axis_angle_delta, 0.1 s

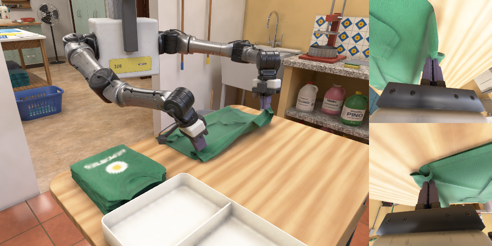R 703 40 44, 6 42 -90, -100 -5 -8, 2. L 635 373 107, 18 -6 -98, 92 37 15, 2. Base. Camera 1372 -366 482, -81 42 -42, 45 89 1

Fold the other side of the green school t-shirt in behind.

right position: 0.0 -0.7 0.0; rotation: 0.00 0.00 -1.00 0.5; gripper: 0.0
left position: 0.4 -0.6 0.0; rotation: 0.00 0.00 -1.00 0.5; gripper: 0.0
base: 0.0 0.0 0.5
